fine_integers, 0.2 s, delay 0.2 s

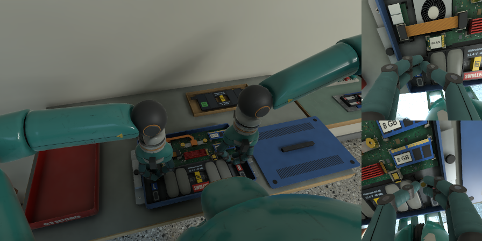R 329 -113 42, 0 1 -100, -22 -97 -1, 4, tips 0 -11 145, 12 11 146, -12 9 146. L 330 115 47, 0 0 -100, -23 -97 0, 0, tips 0 5 145, 12 -7 147, -12 -6 146. Base. Camera 49 127 592, 63 -17 -76, -24 -97 2
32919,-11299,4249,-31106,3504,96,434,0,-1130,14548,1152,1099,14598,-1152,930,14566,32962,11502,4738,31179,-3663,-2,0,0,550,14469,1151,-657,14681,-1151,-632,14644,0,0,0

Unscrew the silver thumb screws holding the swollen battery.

32819,-11417,4222,-29614,-10176,-42,0,0,-505,14327,1152,672,14446,-1152,641,14430,33118,11488,4646,29774,10064,102,0,0,197,14310,1152,-151,14410,-1151,-299,14508,1,-5,-1
